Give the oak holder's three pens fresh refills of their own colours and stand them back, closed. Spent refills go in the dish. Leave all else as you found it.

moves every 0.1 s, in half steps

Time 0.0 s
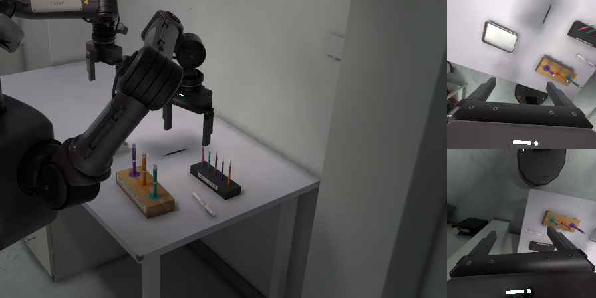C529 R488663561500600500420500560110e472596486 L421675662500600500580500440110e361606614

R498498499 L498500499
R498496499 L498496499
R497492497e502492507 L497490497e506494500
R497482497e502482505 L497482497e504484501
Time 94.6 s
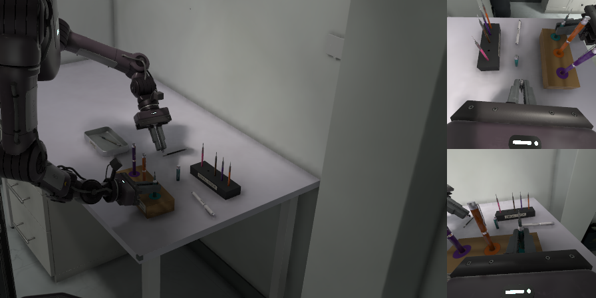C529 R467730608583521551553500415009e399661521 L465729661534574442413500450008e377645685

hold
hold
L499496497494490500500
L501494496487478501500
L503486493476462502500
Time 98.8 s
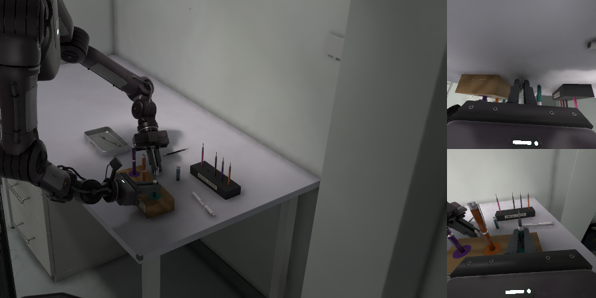C529 R467730607583521551553500415009e399661522 L462745652527567431593500536008e394649676

L498502499
L496504499
L499504497
L499504497
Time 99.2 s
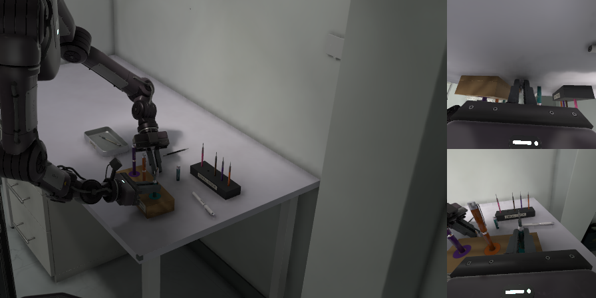C529 R467730607583521551553500415009e399661522 L462746652527567431593500536008e396649676

L499498497500500500500
hold
hold
hold
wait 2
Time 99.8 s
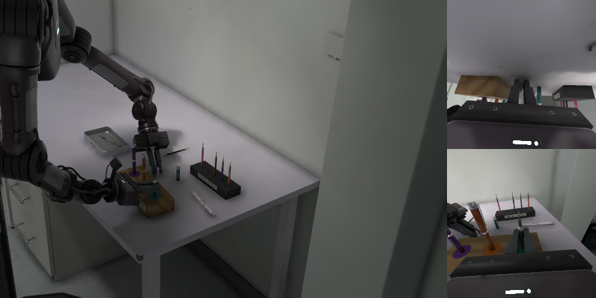C529 R467730608583521552553500415009e399661522 L462746652527567431593501536008e396649676

L498498499502500501518
hold
hold
hold
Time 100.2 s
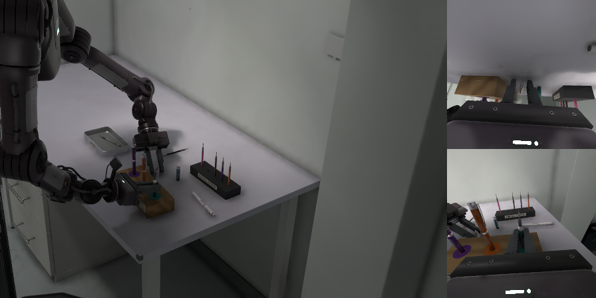C529 R467730608583521551553500415009e399661522 L462746652526568431593501536026e395649676

hold
L499494497
L499488497
L496476499500502494500
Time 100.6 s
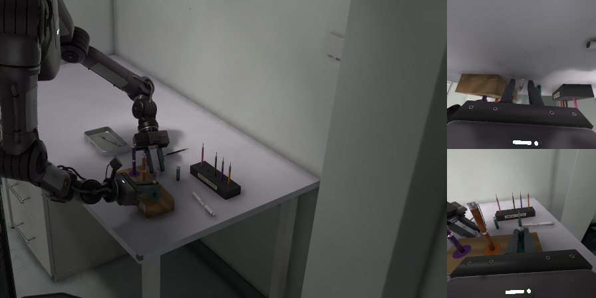C529 R467730608583521552553500415009e399661522 L462744652527567431593500536026e394649676

L494462498502508484500
L490454498508520469500
L485452499517532455500
L485460499529544445500
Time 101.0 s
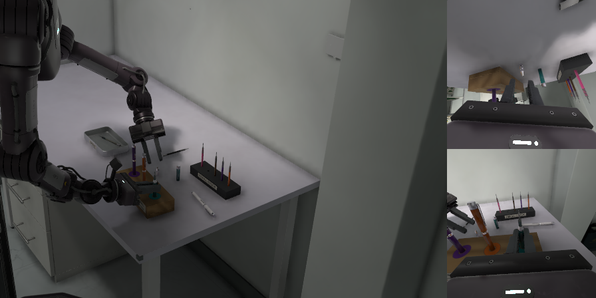C529 R467730608583521551553500415009e399661522 L460735653532566432595472517026e382649679

L486470497540550440500
L493480495548552441500
L498488495553552443500
L504492495557552451500
